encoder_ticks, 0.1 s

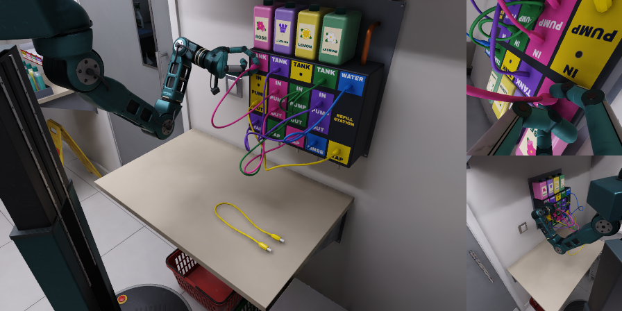R joints -47 35 112 -89 -102 -58, 567 192 1357, 98 -14 -15, 15 98 9, 23, tips 0 29 106, 15 9 151, -11 6 148. Torso joints 823. Base. Camera 338 -815 1713, 12 82 -56, 99 -16 -2
1510,2450,3319,1031,892,1390,23,0,29,106,15,9,151,-11,6,148,823,0,0,2048

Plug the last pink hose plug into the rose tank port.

1510,2449,3337,1032,891,1360,8,0,29,106,-9,-5,134,8,-5,134,823,0,0,2048
